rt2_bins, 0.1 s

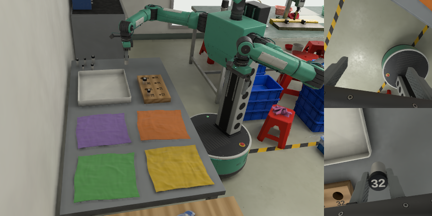R 635 -357 117, 0 -1 -100, -35 -94 1, 31. L 439 427 257, 0 -1 -100, -1 -100 1, 110. Base. Camera 1424 1222 938, -47 -67 -57, -84 54 6

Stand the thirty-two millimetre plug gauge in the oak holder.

0 125 143 128 128 128 128 196 128 128 128 128 128 128 0 128 128 128
